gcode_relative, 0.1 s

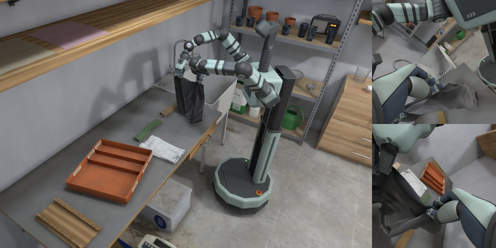R 572 -90 1209, 0 0 -100, 67 74 0, 0, tips 15 36 102, 18 45 106, 4 39 104, -10 38 102. L 456 -5 1206, -1 1 -100, 44 90 0, 0, tips 8 -37 103, 17 -38 104, 1 -45 106, -10 -37 101. Base. Camera 740 1450 2039, -11 -78 -62, -99 11 3

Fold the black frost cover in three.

T1 G91 G1 X-0.3 Y-0.1 Z0.1
T2 G91 G1 X-0.5 Y-0.6 Z0.3
